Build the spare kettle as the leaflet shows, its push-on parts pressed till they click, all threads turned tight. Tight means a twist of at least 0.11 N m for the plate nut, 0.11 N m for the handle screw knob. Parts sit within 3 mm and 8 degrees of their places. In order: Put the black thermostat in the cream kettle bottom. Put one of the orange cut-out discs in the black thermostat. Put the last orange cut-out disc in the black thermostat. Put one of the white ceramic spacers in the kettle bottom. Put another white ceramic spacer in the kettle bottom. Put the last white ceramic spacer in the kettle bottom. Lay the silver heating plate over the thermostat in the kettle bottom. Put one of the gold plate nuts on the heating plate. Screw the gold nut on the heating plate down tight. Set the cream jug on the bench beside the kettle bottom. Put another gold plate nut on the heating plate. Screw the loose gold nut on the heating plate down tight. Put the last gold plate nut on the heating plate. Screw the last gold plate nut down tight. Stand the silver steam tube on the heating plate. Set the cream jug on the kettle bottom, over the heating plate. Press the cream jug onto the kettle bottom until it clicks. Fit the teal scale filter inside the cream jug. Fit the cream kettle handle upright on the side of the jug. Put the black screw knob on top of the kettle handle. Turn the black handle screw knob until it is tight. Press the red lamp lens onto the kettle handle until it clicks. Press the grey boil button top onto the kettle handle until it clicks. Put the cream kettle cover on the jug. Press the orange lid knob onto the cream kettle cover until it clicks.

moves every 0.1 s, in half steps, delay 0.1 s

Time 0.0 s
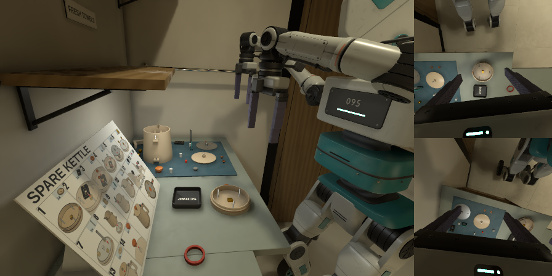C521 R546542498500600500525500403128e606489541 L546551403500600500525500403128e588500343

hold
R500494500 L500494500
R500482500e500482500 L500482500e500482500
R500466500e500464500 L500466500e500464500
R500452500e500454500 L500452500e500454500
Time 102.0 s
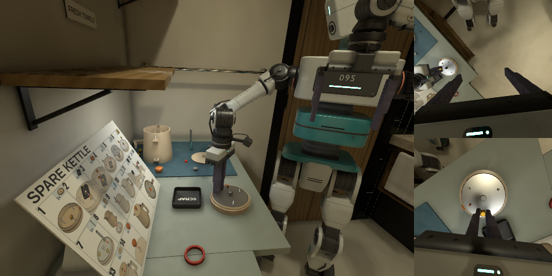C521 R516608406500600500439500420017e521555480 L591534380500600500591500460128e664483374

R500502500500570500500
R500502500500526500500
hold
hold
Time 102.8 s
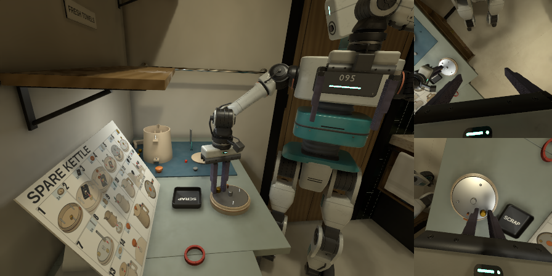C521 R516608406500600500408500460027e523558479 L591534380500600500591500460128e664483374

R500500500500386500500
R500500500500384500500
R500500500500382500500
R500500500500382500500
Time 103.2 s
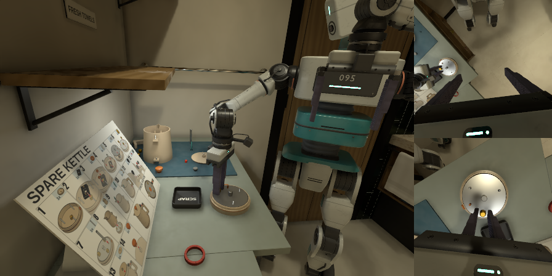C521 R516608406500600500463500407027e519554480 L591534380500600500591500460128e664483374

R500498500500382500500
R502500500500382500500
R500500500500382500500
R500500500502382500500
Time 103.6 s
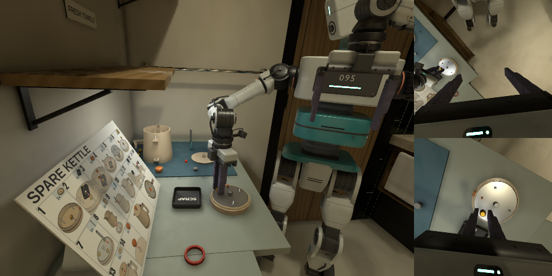C521 R517608406500600500549500413027e517549481 L591534380500600500591500460128e664483374

R498500500502382500500
R500500500500382500500
R500500500500382498500
R500500500500382500500
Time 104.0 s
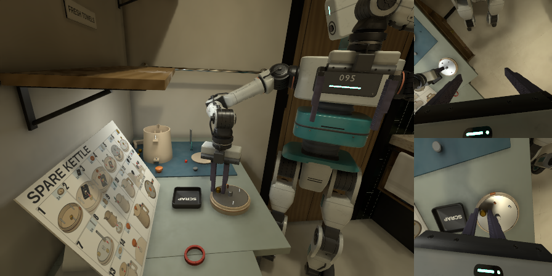C521 R516608406500600500599500483027e515545481 L591534380500600500591500460128e664483374

R500500500500384500500
R502500500500382500500
R500500500500382500500e492482500
R498500500500382500500
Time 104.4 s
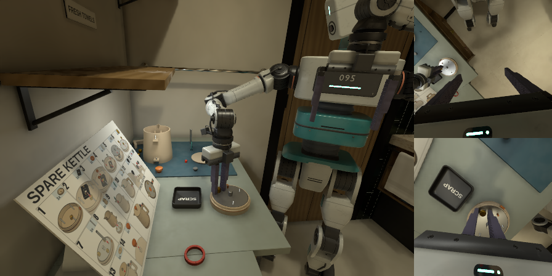C521 R517608406500600500576500565027e513542481 L591534380500600500591500460128e664483374

R498500500500382500500
R500500500500382500500
R502498500500382500500
R500500500500382500500
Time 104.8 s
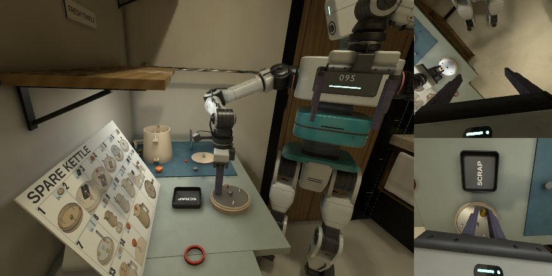C521 R516608406500600500497500600027e512539481 L591534380500600500591500460128e664483374

R500500500500382500500
R500500500500392500484
R500500500500432500500
hold
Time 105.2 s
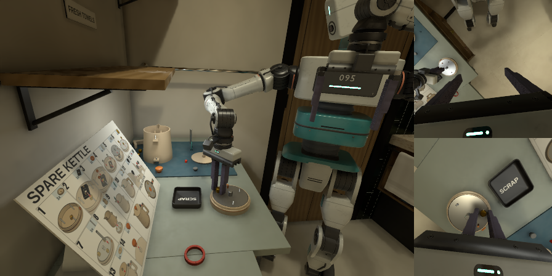C521 R517608406500600500422500563027e511537481 L591534380500600500591500460128e664483374

R500500500500496498500
R500500500500508498500
R500500500500546500492
R500502500500586500500
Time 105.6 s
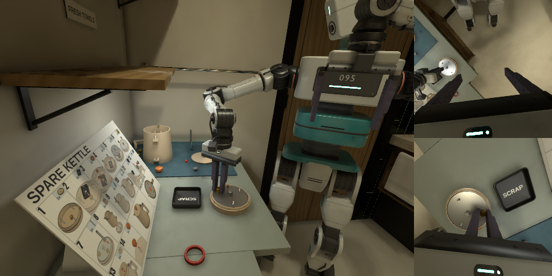C521 R516608406500600500417500556018e511537481 L591534380500600500591500460128e664483374

R500502500500604500500
R500502500500608500500e502504500
R500502500500610500500
R500504500500610500500
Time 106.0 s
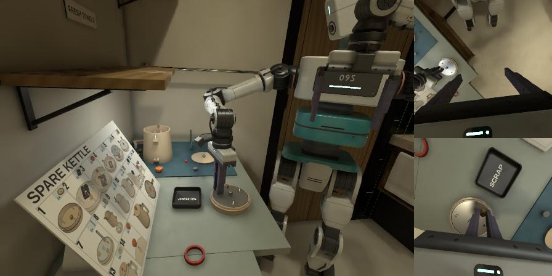C521 R516608406500600500474500597018e512539481 L591534380500600500591500460128e664483374

R500504500500610500500
R500504500500608500500
R500506500500608500500
R500506500500610500500
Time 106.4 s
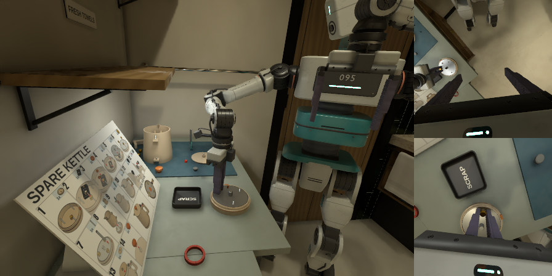C521 R516608406500600500553500585018e513541481 L591534380500600500591500460128e664483374

R500506500500610500500
R500508500500608500500
R500508500500608500500
R500508500500610500500e506512498
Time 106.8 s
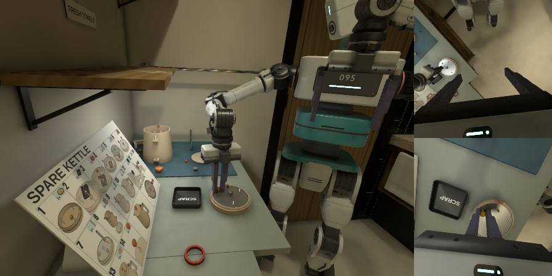C521 R516608406500600500598500519018e514544481 L591534380500600500591500460128e664483374

R500510500500610500500e506512498
R500510500500608500500e508516498
R500510500500608500500e510518498
R500510500500610500500
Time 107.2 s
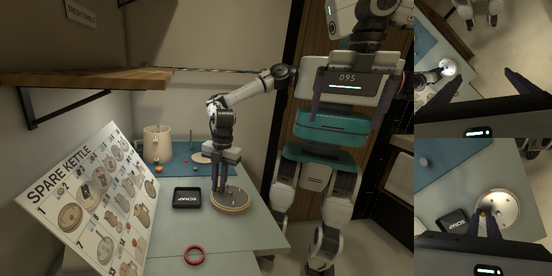C521 R516608406500600500581500441018e515546481 L591534380500600500591500460128e664483374

R500510500500610500500
R500510500500608500500
R500510500500608500500
R500510500500602500500
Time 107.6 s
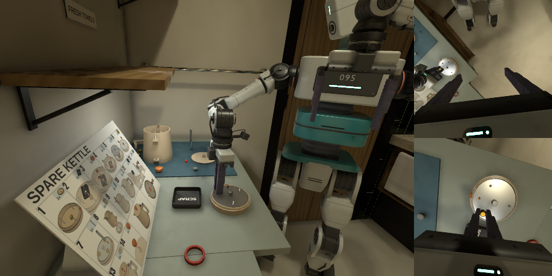C521 R516608406500600500512500401018e518551481 L591534380500600500591500460128e664483374

R500510500500564500500
R500508500500524500500
hold
hold
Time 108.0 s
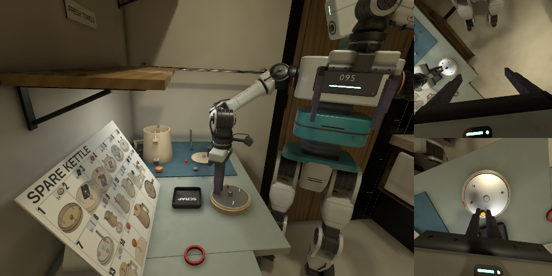C521 R516608406500600500464500407018e520554480 L591534380500600500591500460128e664483374

R500500500500500500500
hold
hold
hold
R500502500500500500510
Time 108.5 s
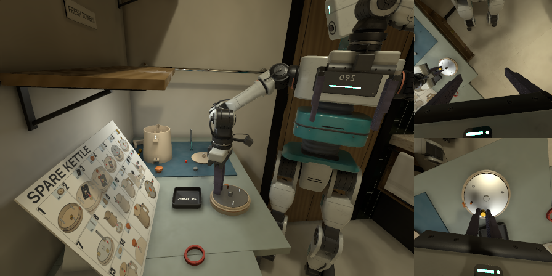C521 R516608406500600500464500407018e520554480 L591534380500600500591500460128e664483374

hold
hold
hold
R500500500
R500490500
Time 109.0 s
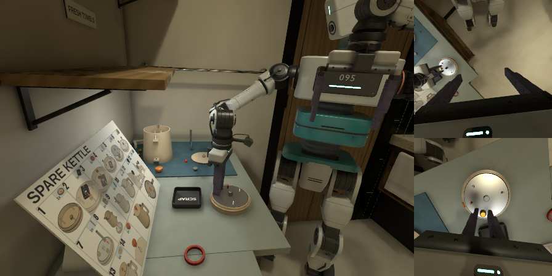C521 R516609406500600500464500407028e520554480 L591534380500600500591500460128e664483374

R500480500500502500497
R492460508502504504500e484476501
R483440521505508512500e470452505
R462438548509512518500e459428528
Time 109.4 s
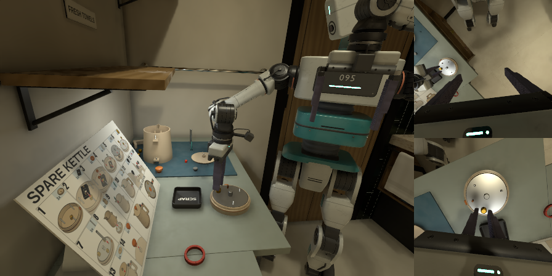C521 R515602408497600501462500408028e518551480 L591534380500600500591500460128e664483374

R444452577511514521500e462426552
R431460596513516523500e473440565
R427462604513516523500
R425460606515516525500
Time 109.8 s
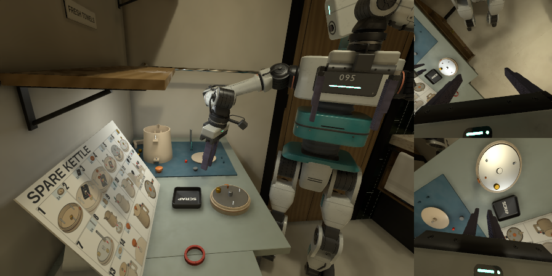C521 R503591425481598510452500412025e511537490 L591534380500600500591500460128e664483374

R425460606517518525500
R425460606517518523500
R425460606519518523500
R427458606519518523500
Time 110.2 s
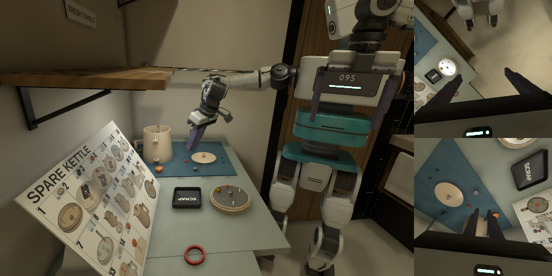C521 R486583448465590525441500419025e509525505 L591534380500600500591500460128e664483374

R427458606519516523500
R427458608521516523500
R429458608521518523500
R433458601521516521500
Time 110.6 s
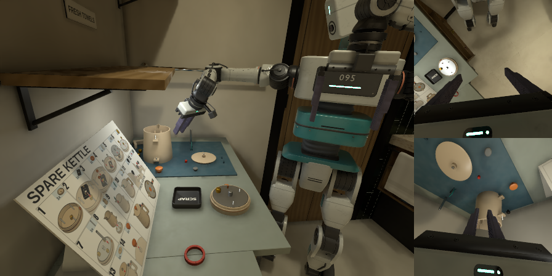C521 R470573472455578543431500428025e511512516 L591534380500600500591500460128e664483374

R437460595521516519500
R448476579517512515500
R463496556513510511500
R479514531508506508500
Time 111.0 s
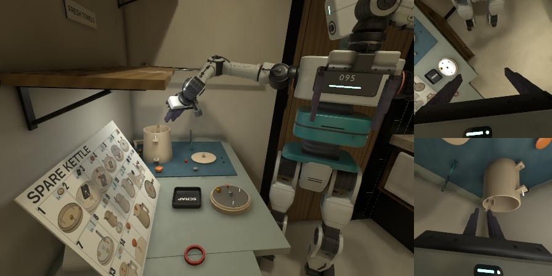C521 R458567491451566558424500435025e513504521 L591534380500600500591500460128e664483374

R493526512506504504500
R500520502
R500508500
hold
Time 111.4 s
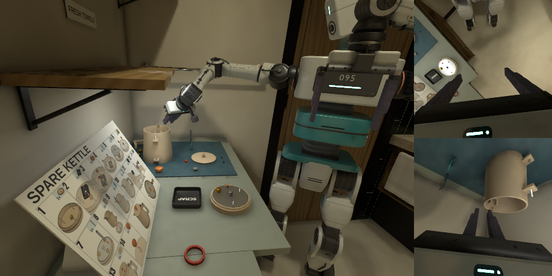C521 R456571493451562561422501438025e512506520 L591534380500600500591500460128e664483374

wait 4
R500506500
R500514500
R502526500
R502534498500502502500
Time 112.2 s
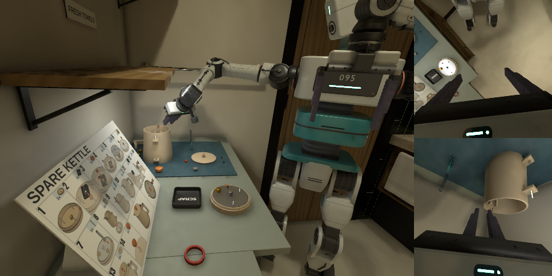C521 R456572493451562561422500438025e512506519 L591534380500600500591500460128e664483374

R500534498
R500526500
R500514500
R500506500500500500476
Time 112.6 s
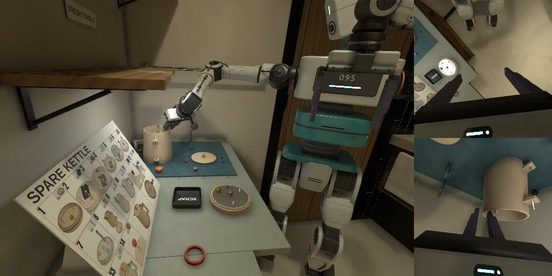C521 R456579493451562562421500438025e511510518 L591534380500600500591500460128e664483374

hold
hold
hold
hold
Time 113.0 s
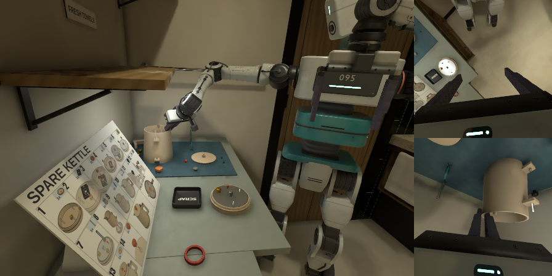C521 R456580493451562562421500438007e511510518 L591534380500600500591500460128e664483374

hold
R500498498
R500488498498498500500
R500472496498494500500
R503456482498484502500
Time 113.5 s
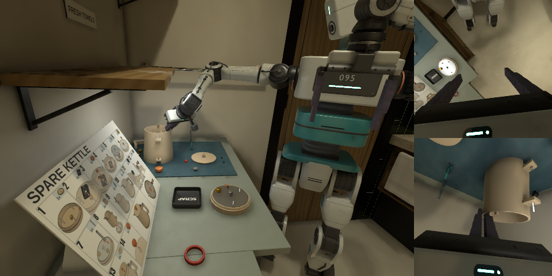C521 R456580493452562562421501438007e511510518 L591534380500600500591500460128e664483374

R512448459500474502500
R523456429500462502500
R533470400500454502500
R540478384500448502500
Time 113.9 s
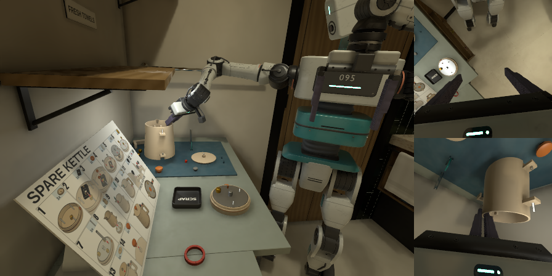C521 R459570484440562551435500424007e513504520 L591534380500600500591500460128e664483374

R544478378498446500500
R546476378498446500500
R548476376500446500500
R548478376500446500500
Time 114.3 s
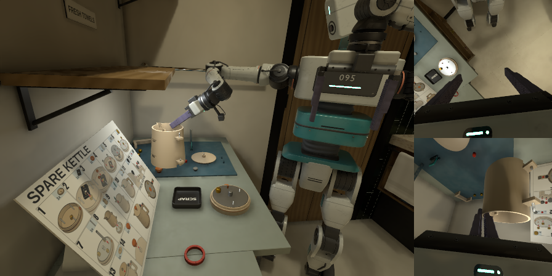C521 R468565458425562523471500404007e511511517 L591534380500600500591500460128e664483374

R548478376498446500500
R550478375498446502500
R552476375498446502500
R554476375498446500500
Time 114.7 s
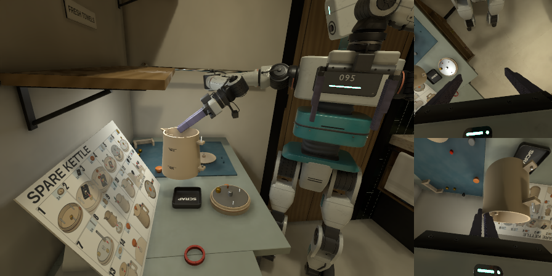C521 R479560431422562492511501401007e509522508 L591534380500600500591500460128e664483374

R556476375498444500500e498524458
R556478375498444500500e498520458
R556478377498446500500e500520454
R558478379498446500500
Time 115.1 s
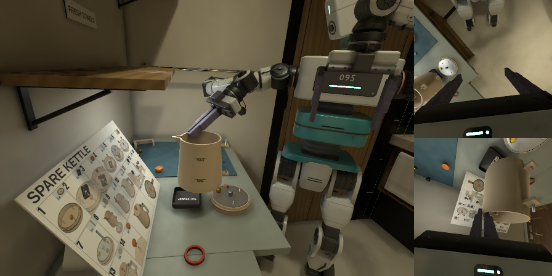C521 R491555404432562461551501414007e509529498 L591534380500600500591500460128e664483374

R560476381498446498500
R558478385498446498500
R555482393498450500500
R544496418498460500500
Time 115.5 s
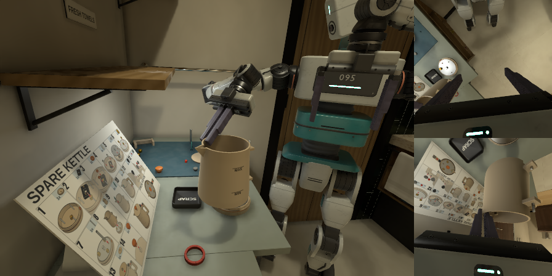C521 R504550378454563437581501441007e510534486 L591534380500600500591500460128e664483374

R531512444498470498500
R517524471498480498500
R506530490500490498500
R502524500500496498500
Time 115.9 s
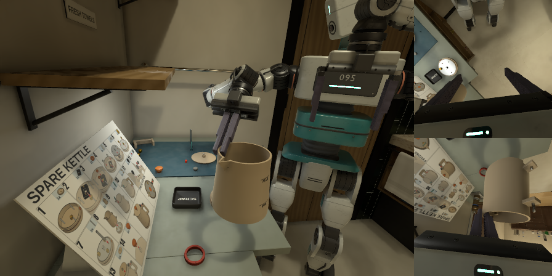C521 R511552364470562428593501462007e511536481 L591534380500600500591500460128e664483374

R500518502
R500524502
R500536500
R502552500
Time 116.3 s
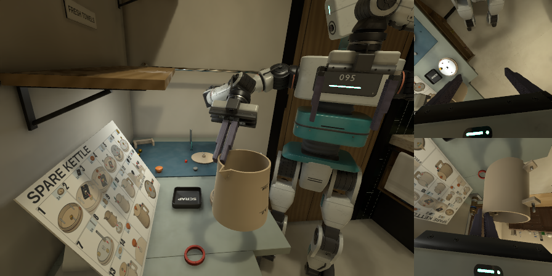C521 R511558364471562427593500464007e511537483 L591534380500600500591500460128e664483374

R502560502
R502566502
R500564500e505514512
R500554500
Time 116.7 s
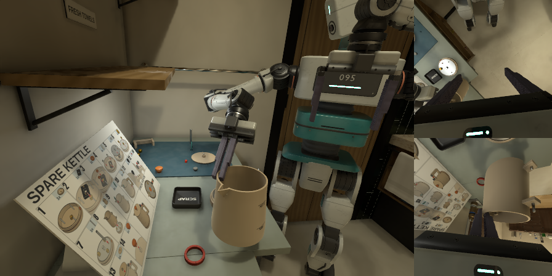C521 R511569364471562427593500464007e513542485 L591534380500600500591500460128e664483374

R500540502
R502526502
R500516502
R500506500
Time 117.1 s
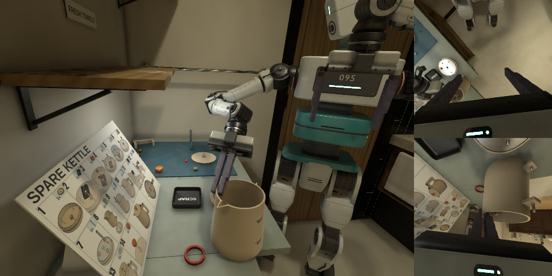C521 R511580364471562427593500464007e514544486 L591534380500600500591500460128e664483374

hold
hold
R500502500500500498513
hold
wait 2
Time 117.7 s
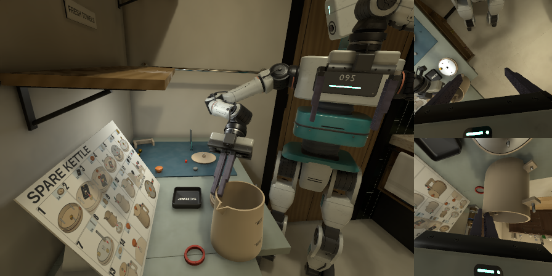C521 R511581364471562427593500464007e514545486 L591534380500600500591500460128e664483374

hold
hold
R500492500
R500482500
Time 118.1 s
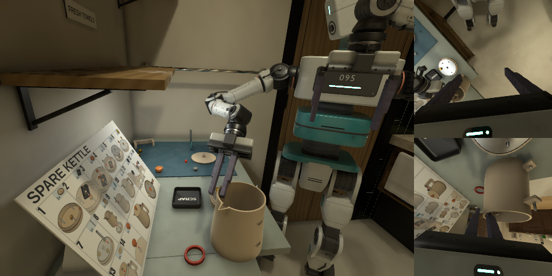C521 R511581364472563427593500464020e514545486 L591534380500600500591500460128e664483374

R500468502500498500511
R496454506
R485460521502498500500
R472482537504496500500
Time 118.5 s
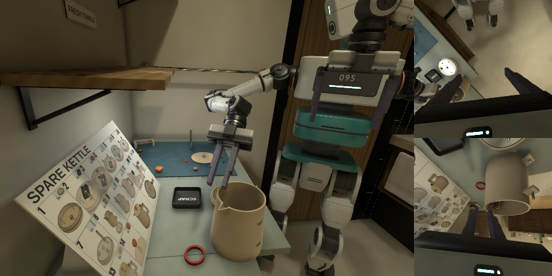C521 R510573365473562427594500465031e513542487 L591534380500600500591500460128e664483374

R455506558506494498500
R442520577506492498500
R432524589508492498500
R430526594508492498500
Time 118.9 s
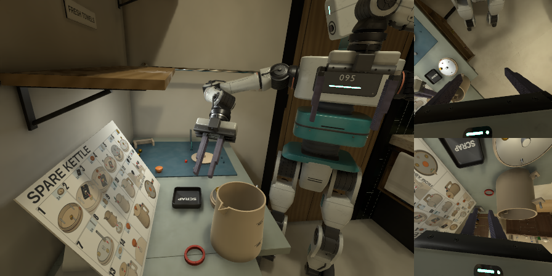C521 R500575379477566429595500469031e510532500 L591534380500600500591500460128e664483374

R430530594508492496500
R433532595508490498500
R434530591512488497500
R440528587518484497500
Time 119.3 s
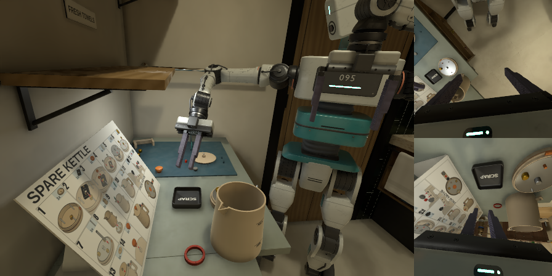C521 R484581400483571431597500476031e511514516 L591534380500600500591500460128e664483374

R444528585520480497500
R444532589524476497500
R443534595526474497500
R441534599526472497500
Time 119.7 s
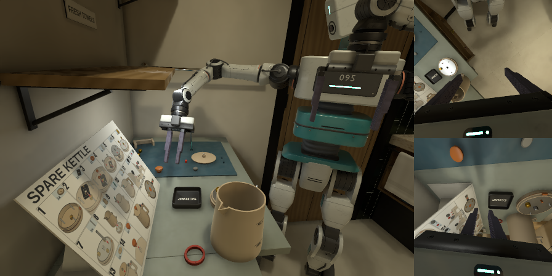C521 R471588419494581442600501491031e512507519 L591534380500600500591500460128e664483374

R439534601526472499500
R437532601526472503500
R433530601528472505500
R431528603532468506500
